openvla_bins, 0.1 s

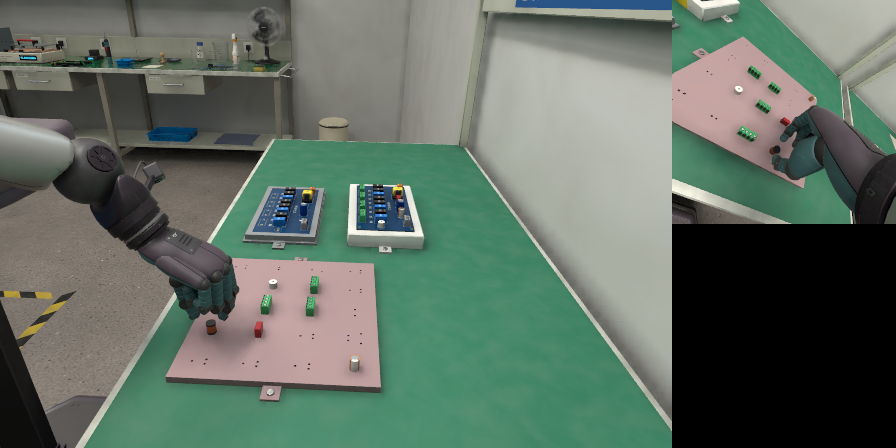R -178 121 613, -2 89 45, 100 4 -5, 13, tips 15 27 124, 15 67 125, 7 43 74, -10 40 66, -22 39 60. Base. Camera 422, 2 -89 -45

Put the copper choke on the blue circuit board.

128 131 130 128 128 128 31 128 130 128 128 126 128 128 128 128 128 128 128 128 128 128 128 128 128
